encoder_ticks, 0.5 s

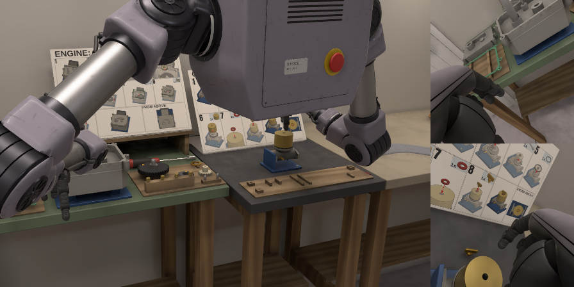R joints 1 25 118 -2 -92 45, 446 -432 143, -1 -1 -100, 76 -65 0, 45, tips 15 5 122, 24 88 123, 5 44 74, -11 40 66, -27 37 59. L joints -49 56 142 4 -55 53, 292 342 117, 0 0 -100, -100 0 0, 96, tips 15 12 123, 26 -105 124, 5 -106 125, -16 -106 122, -40 -102 103. Torso joints 713. Base. Camera -708 611 597, 79 -53 -32, -55 -83 2
2057,2328,3394,2027,1001,2565,45,15,5,122,24,88,123,5,44,74,-11,40,66,-27,37,59,1486,2680,3669,2089,1428,2655,96,15,12,123,26,-105,124,5,-106,125,-16,-106,122,-40,-102,103,713,0,0,2048

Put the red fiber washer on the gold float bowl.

2053,2333,3396,2032,999,2568,46,15,5,122,24,88,124,5,43,73,-11,40,66,-27,37,59,1482,2674,3671,2087,1427,2652,96,15,12,123,26,-105,124,5,-106,125,-16,-106,122,-40,-102,103,713,-15,-4,2043
